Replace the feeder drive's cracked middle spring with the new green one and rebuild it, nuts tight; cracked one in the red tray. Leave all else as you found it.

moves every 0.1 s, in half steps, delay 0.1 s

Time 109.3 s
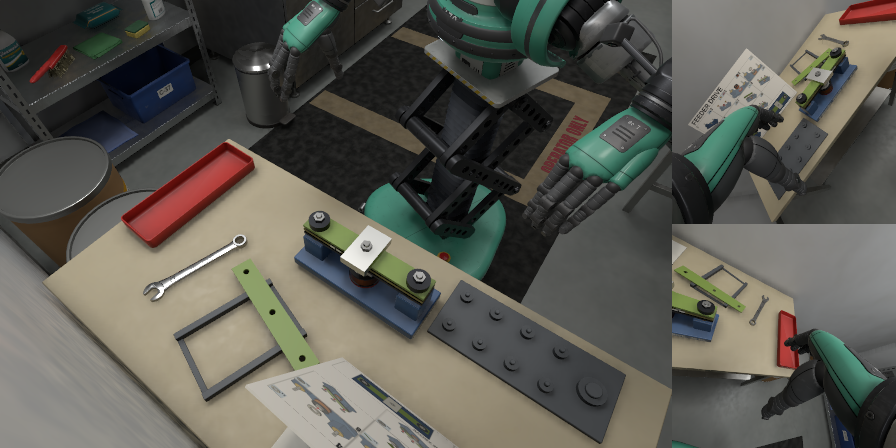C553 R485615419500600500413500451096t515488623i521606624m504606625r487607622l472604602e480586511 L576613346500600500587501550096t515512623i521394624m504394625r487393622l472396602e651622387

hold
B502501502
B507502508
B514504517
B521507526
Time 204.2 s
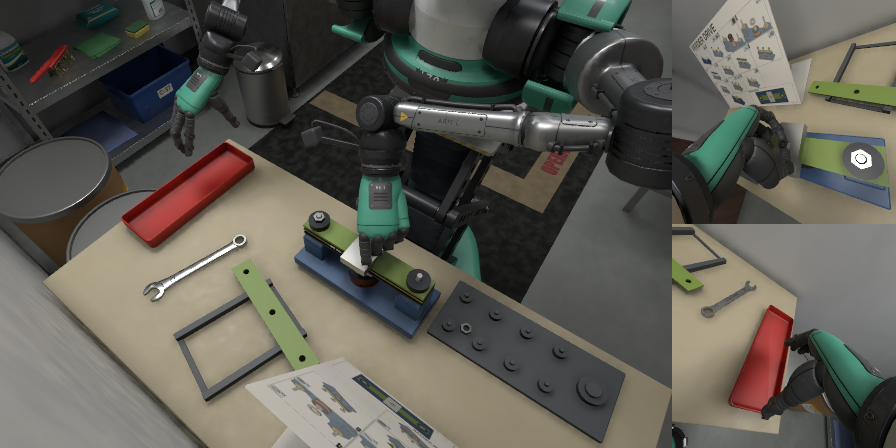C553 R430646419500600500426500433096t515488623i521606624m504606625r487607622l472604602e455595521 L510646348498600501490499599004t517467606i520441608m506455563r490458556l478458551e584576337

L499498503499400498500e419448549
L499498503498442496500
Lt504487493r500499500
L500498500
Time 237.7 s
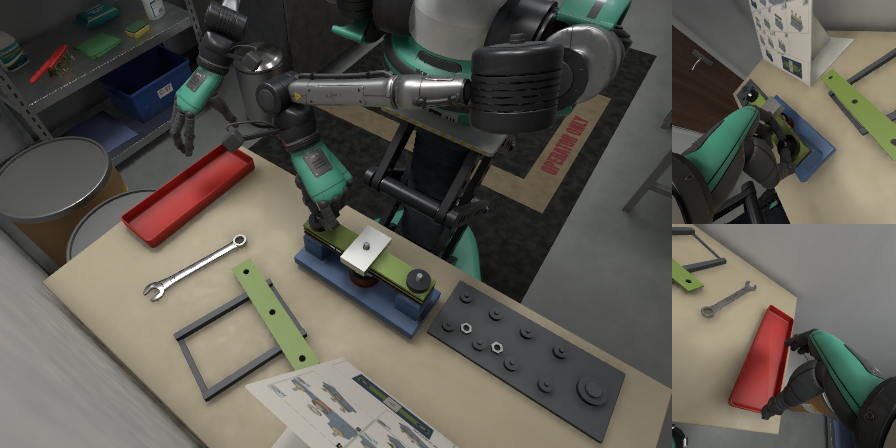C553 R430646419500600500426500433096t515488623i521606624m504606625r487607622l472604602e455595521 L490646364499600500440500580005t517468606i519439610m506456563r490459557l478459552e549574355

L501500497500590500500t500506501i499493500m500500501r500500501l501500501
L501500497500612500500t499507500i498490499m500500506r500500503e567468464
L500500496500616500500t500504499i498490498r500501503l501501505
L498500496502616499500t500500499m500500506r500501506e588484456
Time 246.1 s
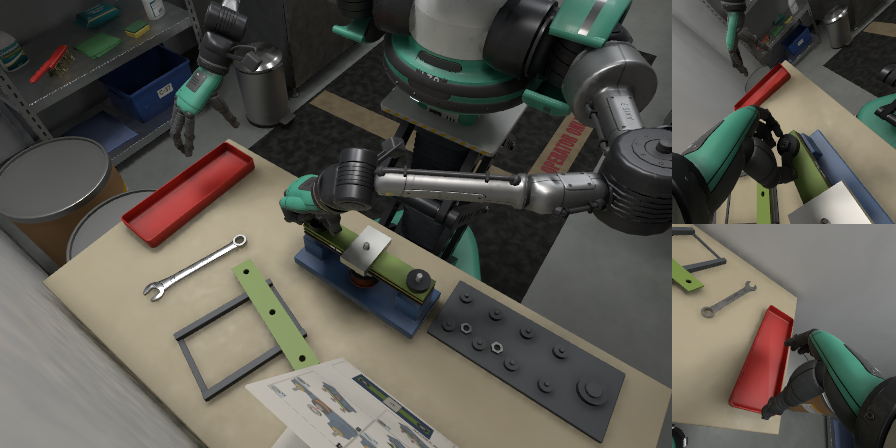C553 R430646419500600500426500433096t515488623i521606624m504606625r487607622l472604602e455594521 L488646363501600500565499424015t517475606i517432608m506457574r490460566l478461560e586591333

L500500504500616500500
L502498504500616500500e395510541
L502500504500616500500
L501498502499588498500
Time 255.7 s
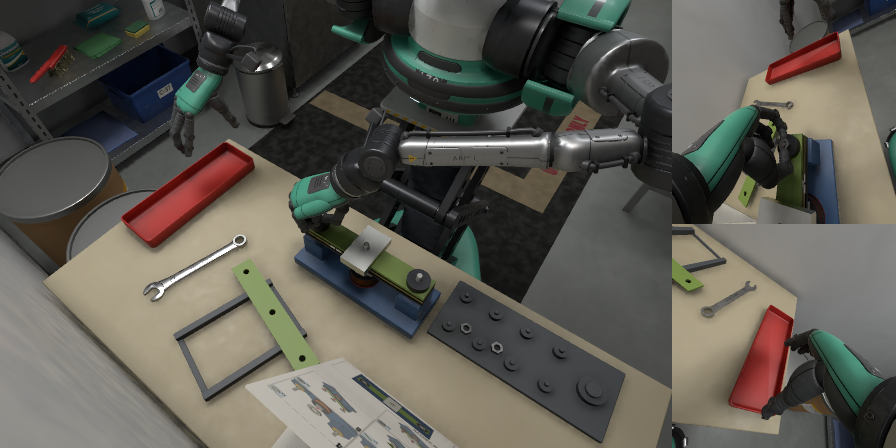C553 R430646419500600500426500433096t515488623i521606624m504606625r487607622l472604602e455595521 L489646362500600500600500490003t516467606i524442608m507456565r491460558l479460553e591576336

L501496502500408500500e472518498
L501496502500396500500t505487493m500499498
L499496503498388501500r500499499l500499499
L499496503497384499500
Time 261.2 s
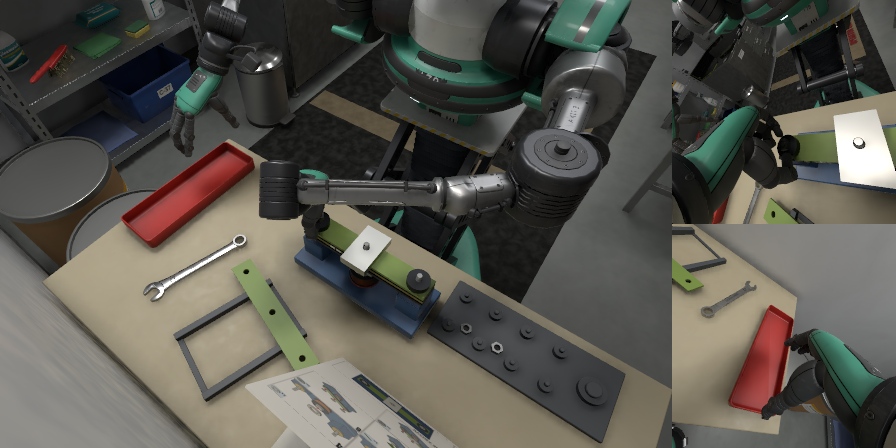C553 R430646419500600500426500433096t515488623i521606624m504606625r487607622l472604602e455595521 L488646364500600502466501406016t517475606i517431608m507456574r490460566l478460559e557596344

hold
hold
hold
hold
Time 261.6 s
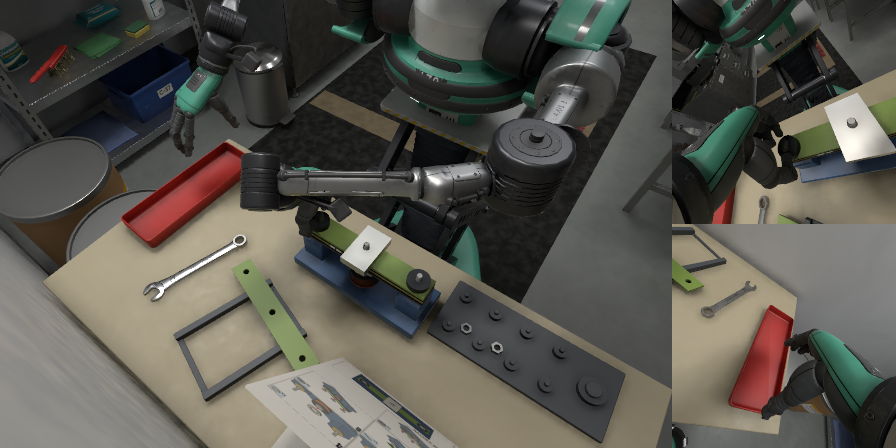C553 R430646419500600500426500433096t515488623i521606624m504606625r487607622l472604602e455595521 L489646364500600501459500409016t517475606i517431608m507456574r490460566l478460559e557596344

L498500501497498499500t500496500i500504500
Lt500495500i500505500
L502500499500496500500
Li500505500
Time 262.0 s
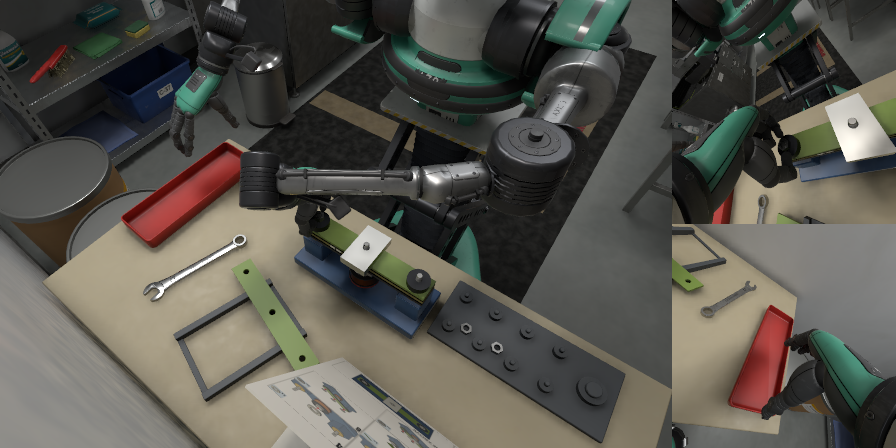C553 R430646419500600500426500433096t515488623i521606624m504606625r487607622l472604602e455595521 L488646364500600499459500409012t517472606i517434608m507456574r490460566l478460559e556596345

Li500505500
L500498500500498500500t500498500i500505500
L500498500500496500500t500497501i500501500
L499500498500488500500t500496500
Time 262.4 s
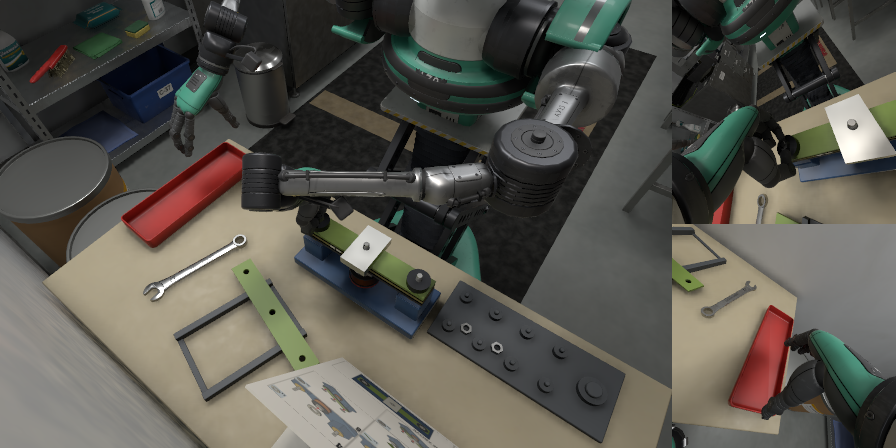C553 R430646419500600500426500433096t515488623i521606624m504606625r487607622l472604602e455595521 L489646364500600500461500408007t517470606i518439608m507456574r490460566l478460559e557596344

L499500498498452501500t501499499i501503498
L501500497498410501500t501495497i502509496m500500498r500500498l501500499e580498458
L501498497500388500500t502490494i503514493m500500497r500500497l501500497
L500498496501384502500t501488494i502514493m500500497e604484462
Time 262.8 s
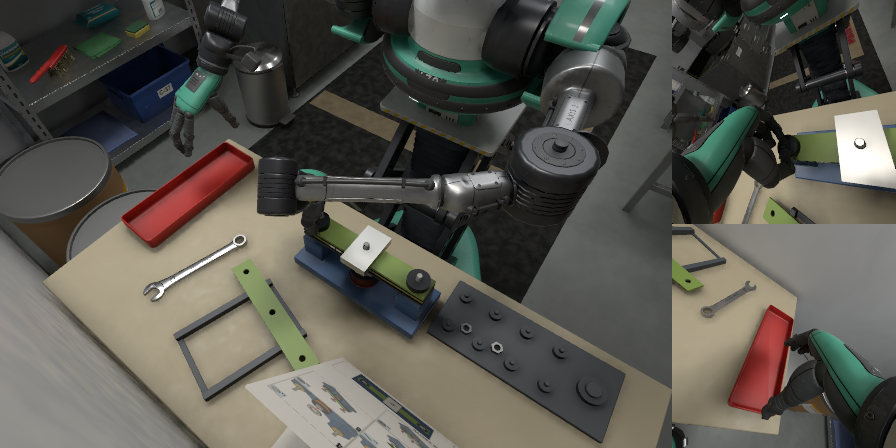C553 R430646419500600500426500433096t515488623i521606624m504606625r487607622l472604602e455595521 L488646363501600499504499400004t517468606i519440608m507456573r490460565l479460559e570596337

L500498496501384502500t502487494i502514492m500500497r500500497
L503496496501384502500i502514493m500500497r500500497l500500498e589458482
L501496497501394502500m500500497l500500498e568438494
L502496499501406502500m500500497r500500497l500500498
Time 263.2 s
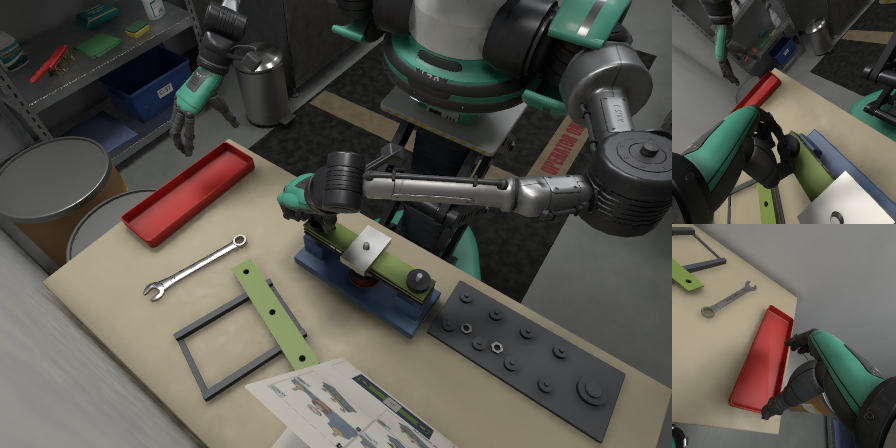C553 R430646419500600500426500433096t515488623i521606624m504606625r487607622l472604602e455595521 L488646363501600500576499435003t518467606i518441608m507456569r490460562l479460555e588588334

L502496499501414502500m500500497r500500497l500499498e526424512
L502498499501418502500
L502498499498422501500t501487493i503514492m500500497r500499498l500499498
L503498501500420500500e484472512
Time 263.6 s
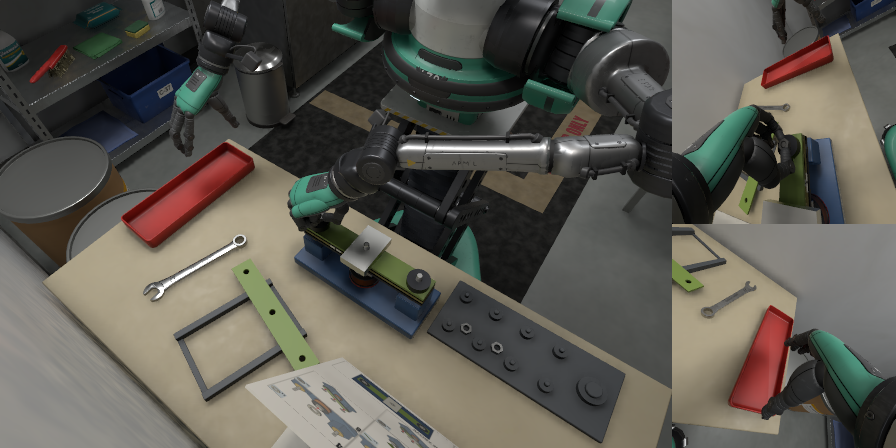C553 R430646419500600500426500433096t515488623i521606624m504606625r487607622l472604602e454594521 L489646362500600500600500490003t518467606i518441608m507456566r491460559l479459553e590573337

L500498500500410500500e471500505
L500498500500400500500m500499498r499499499l500499499
L500498500498390501500
L498498501497386499500e405478534
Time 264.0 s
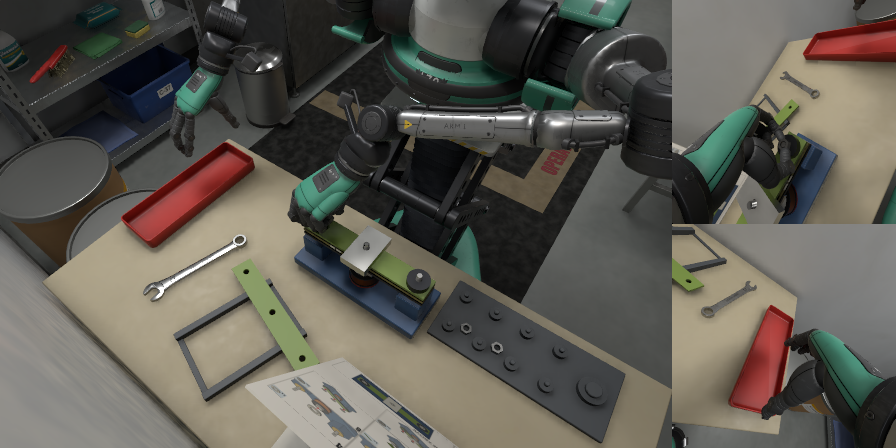C553 R430646419500600500426500433096t515488623i521606624m504606625r487607622l472604602e455595521 L489646363500600501585499553004t518467606i518441608m507456563r490459557l478459552e581572339

L498498501499382498500r500499499
L498498501499382498500e398496546
L498498501499382498500
L498498501499382498500e413510550
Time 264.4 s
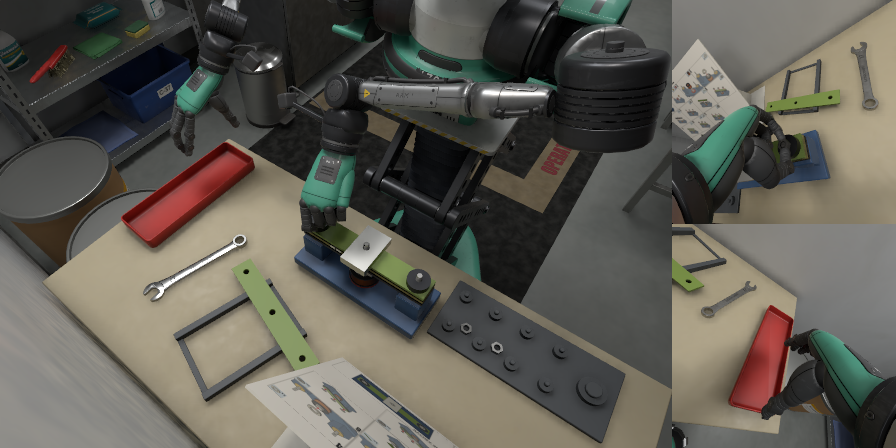C553 R430646419500600500426500433096t515488623i521606624m504606625r487607622l472604602e455595521 L490646363499600501518499598004t517467606i518441609m507455563r490458556l478458551e562571347

L498498501499382498500
L498498501499390498500e437522541
L498498501501428497500
L500498500
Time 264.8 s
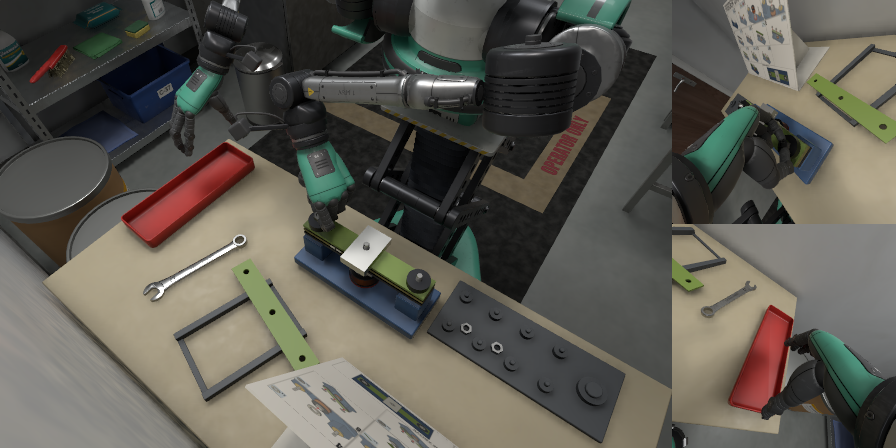C553 R430646419500600500426500433096t515488623i521606624m504606625r487607622l472604602e455595521 L490646364498600500449500586004t516467606i518441609m507455563r490458556l478458551e551574353

hold
hold
L500500500500500500500
hold
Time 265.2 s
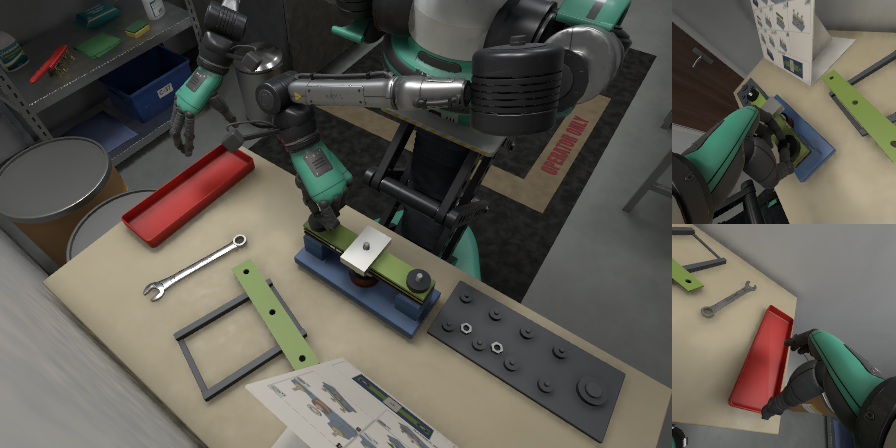C553 R430646419500600500426500433096t515488623i521606624m504606625r487607622l472604602e455595521 L490646364499600499439500579004t516467606i518441609m507455563r490458556l478458551e549575355

hold
hold
L499498498503502496500t503489494i503512493r500499499
L499498498503504496500t501495498i501505498
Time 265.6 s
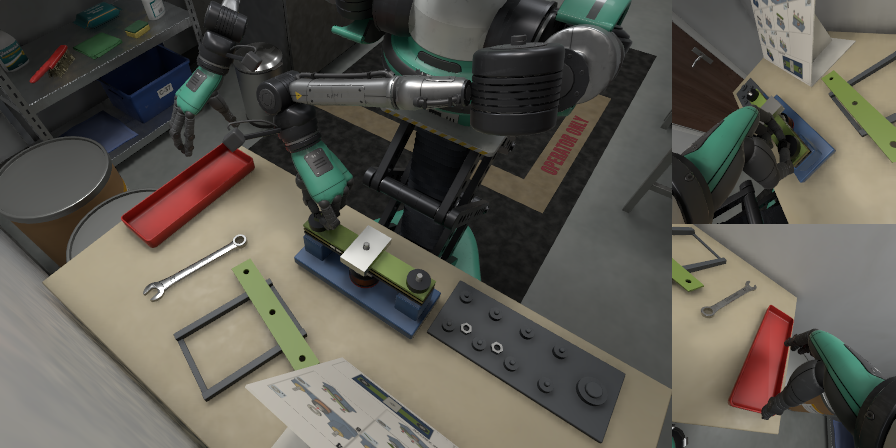C553 R430646419500600500426500433096t515488623i521606624m504606625r487607622l472604602e455595521 L490646364498600499439500579004t516467606i518441609m507455563r490458556l478458551e550575355

Lt500501500i499500500r500501500
L499498498502512499500i497499500r500501500
L499500498502550499500t500502500i499499500
L500500496502590499500t500503500i499498499e545474474
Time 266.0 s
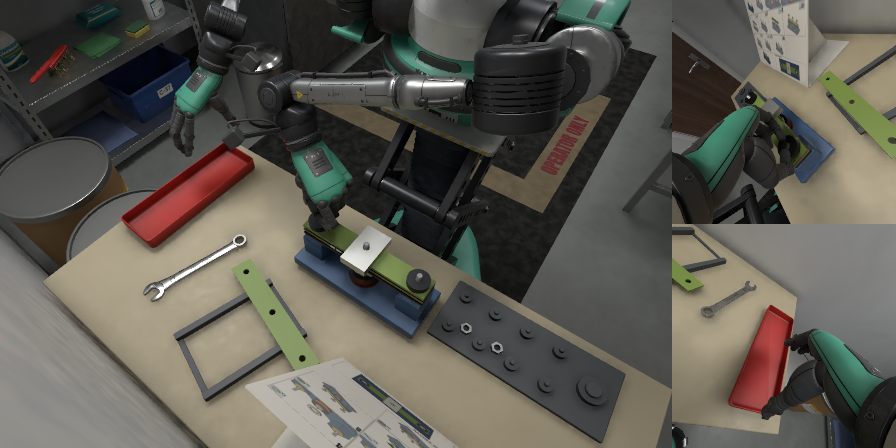C553 R430646419500600500426500433096t515488623i521606624m504606625r487607622l472604602e455595521 L489646363499600499446500584006t516468607i518439609m507455563r490458556l478458551e550574354

L503498496502612499500t500505500i499495499m500500501r500500501
L503498496502616499500t500509501i499491499m500501505r500501504l500500503e578478459
L501500497502616499500t500508500i499493499m500502507r500501503l501502505
L499500498500616500500t501503499i500497499m500502508r500501506l500501503e595496457
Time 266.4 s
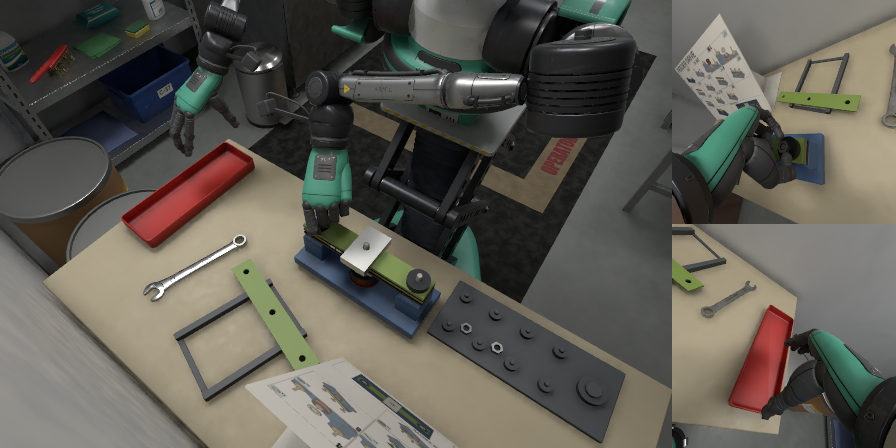C553 R430646419500600500426500433096t515488623i521606624m504606625r487607622l472604602e455595521 L489645363500600501532499595018t516477607i517431608m507456567r490459559l478459554e567569345

L500500500500616500500t501498499m500500506l501502504
L500500500502614499500m500499504r500501503l500501504e594518464
L499498498503606501500t500497500r500500502l501502503
L499500498503596501500r500500502l500500502e561510484
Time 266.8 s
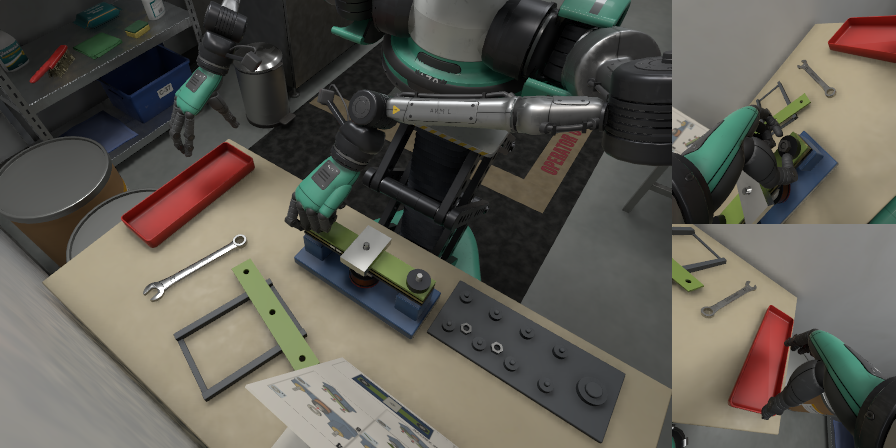C553 R430646419500600500426500433096t515488623i521606624m504606625r487607622l472604602e455595521 L489645363501600500591499542017t517476606i517431607m507456573r490460563l479461558e585572338

L497500499503588501500t500499500m500500501l500500501
L496498500501582502500r500500502
L496500500503578501500
L497500499503578501500e506574480
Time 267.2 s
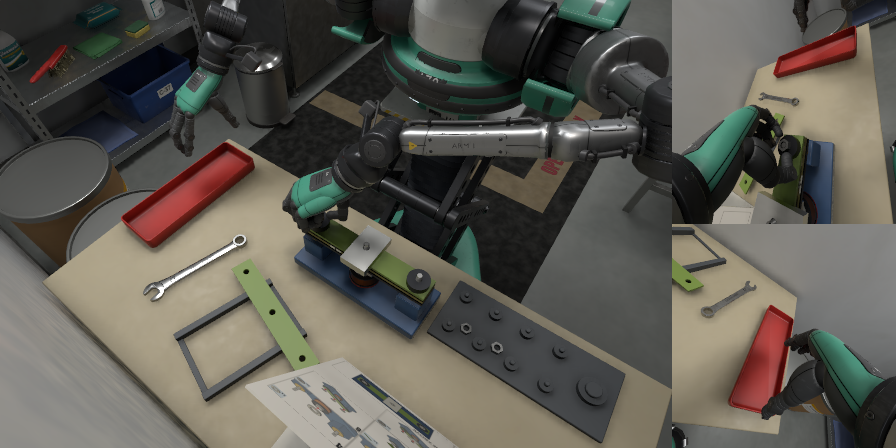C553 R430646419500600500426500433096t515488623i521606624m504606625r487607622l472604602e455595521 L489645363501600499599499490016t517474606i517431607m507456574r490460565l478461559e590574336

L499500498503584501500
L500502500500588500500
L499502503500598500500
L497500504500610500500e421544511
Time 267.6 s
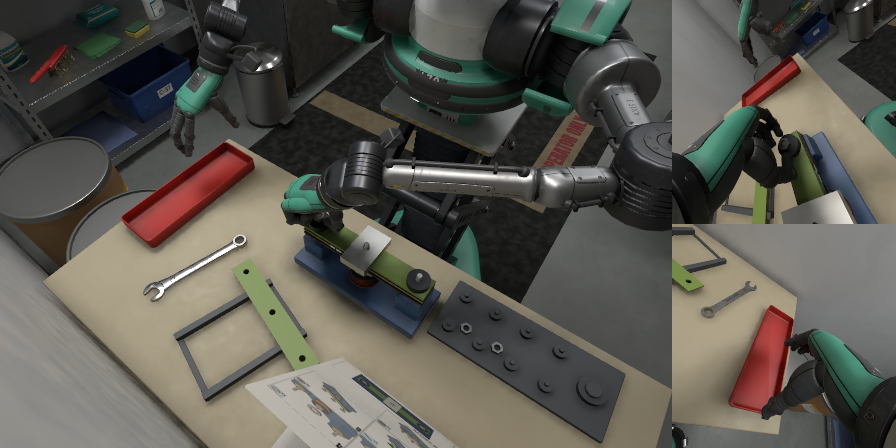C553 R430646419500600500426500433096t515488623i521606624m504606625r487607622l472604602e455595521 L489645363501600499569499428016t517474606i517431607m507456574r490460566l478461559e585592333

L497500504501616502500
L498500505500618500500e396516534
L502500504500616500500
L502500504499614498500e400498552
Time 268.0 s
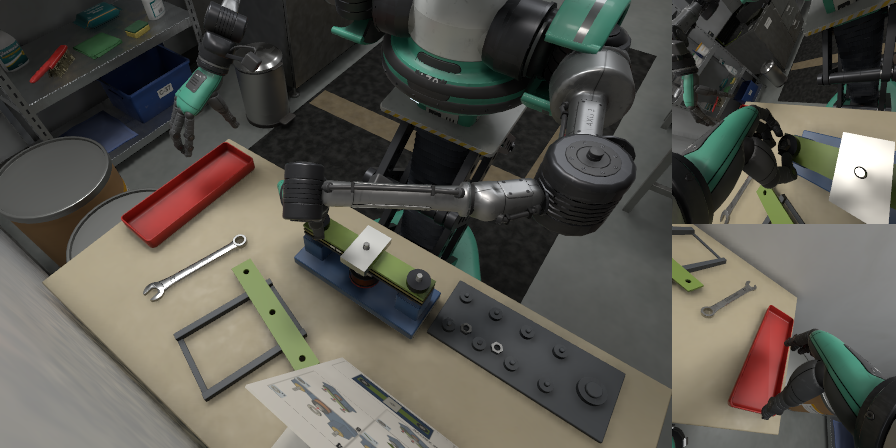C553 R430646419500600500426500433096t515488623i521606624m504606625r487607622l472604602e455595521 L488646363500600500493500400016t517474606i517431607m507456574r490460566l478461559e565597339

L501500502499580498500
hold
L501500497497506499500
hold
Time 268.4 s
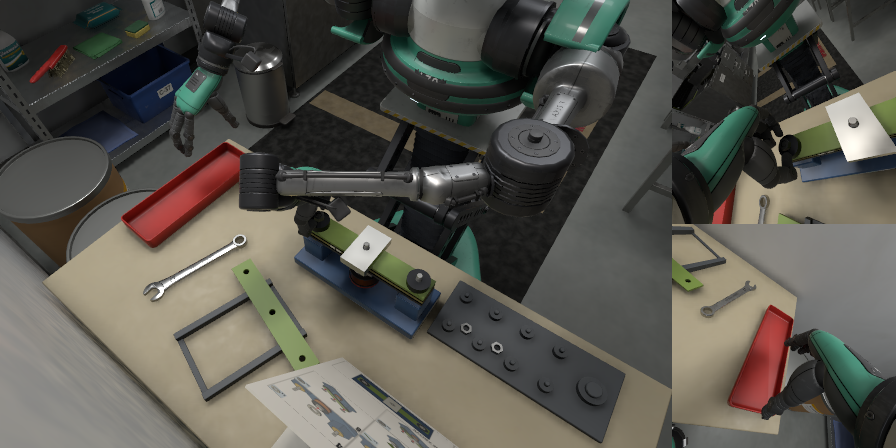C553 R430646419500600500426500433096t515488623i521606624m504606625r487607622l472604602e455595521 L488646364500600501459501409016t517474606i517431607m507456574r490460566l478461559e556596344

hold
hold
Lt500496500i500504500
L500500500498498501500t500495500i500505500
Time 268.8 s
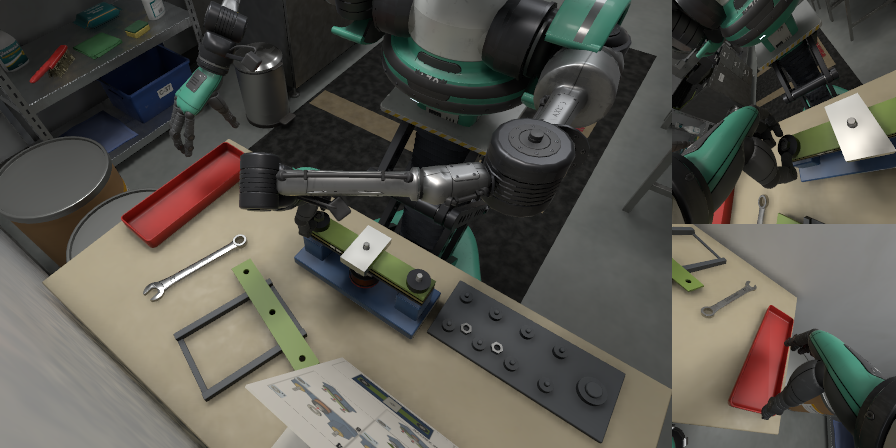C553 R430646419500600500426500433096t515488623i521606624m504606625r487607622l472604602e455595521 L488646364500600500459500409016t517474606i517431607m507456574r490460566l478461559e556596344

hold
L502498499500498500500i500505500
L500498500500496500500i500505500
Lt500499500
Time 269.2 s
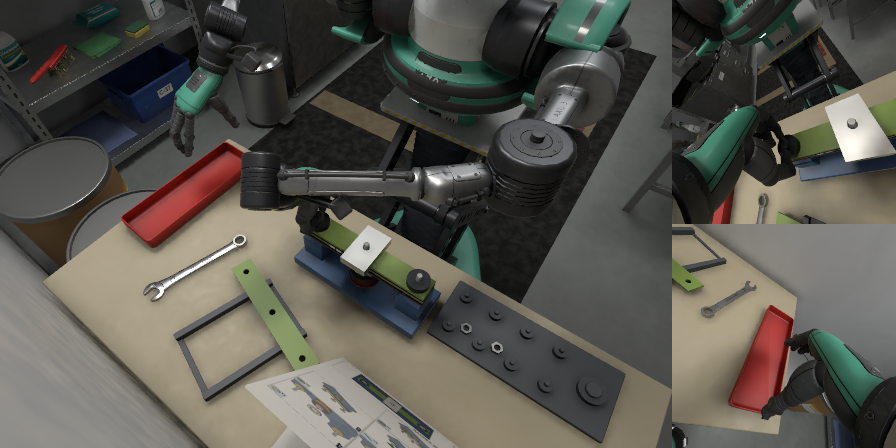C553 R430646419500600500426500433096t515488623i521606624m504606625r487607622l472604602e455595521 L488646364500600499461500408007t517469606i518438608m507456574r490460566l478461559e557596344

L500500500500498500500t500498500i500499500
L502500499500490500500t500497500i500499500
L501500497500452500500t501496500
L501500497500410500500t501497498i501506498m500500499r500500499e578498459
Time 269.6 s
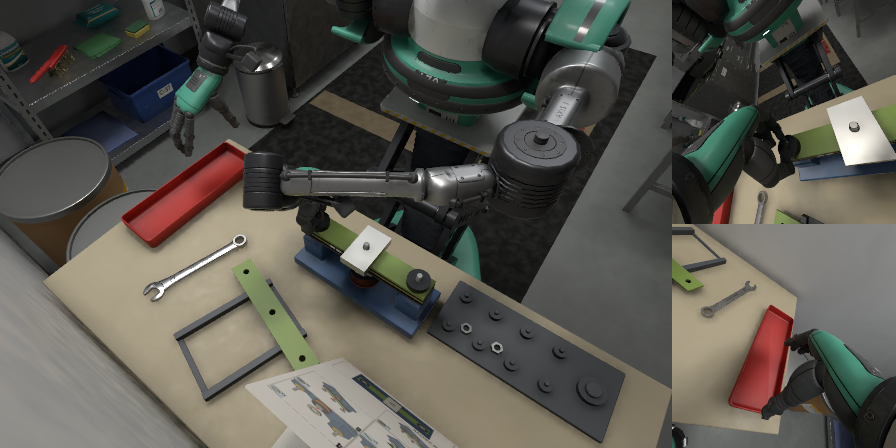C553 R430646419500600500426500433096t515488623i521606624m504606625r487607622l472604602e455595521 L488646363500600499475499403006t517468607i518437608m507456574r490460566l478461559e560597342

L501500497500388500500t502492495i502511495m500500497r500500497l501500497
L501498497501382502500t502488493i503515492e606484461
L501498497501382502500m500500497r500500497
L502496499501384502500t501487494i502513493m500500497r500500497l501500498e589458482
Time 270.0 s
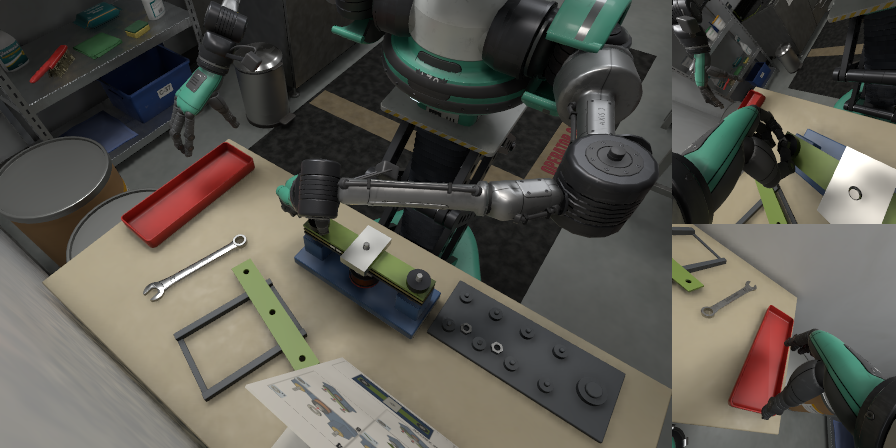C553 R430646419500600500426500433096t515488623i521606624m504606625r487607622l472604602e455595521 L488646363501600499544499410004t518467606i519440607m507456571r490460563l479461557e575595336

L502496499501396502500m500500497l500500498
L502496499501406502500m500500497r500500497l500500498e546428505
L500496500499414503500m500500497r500500497l500500498
L500496500499418503500
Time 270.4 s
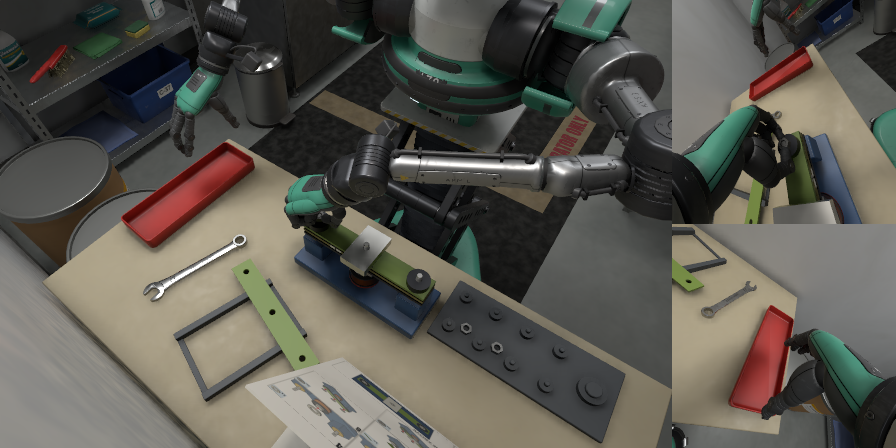C553 R430646419500600500426500433096t515488623i521606624m504606625r487607622l472604602e455595521 L489646362501600500595499470003t518467606i518440607m507456567r491460560l479461554e591580335

L501496502501422502500m500500497r500499498l500499498
L501496502502418499500e486484507
L501496502499408498500e472516498
L499496503498396501500m500499498r499499499l500499499
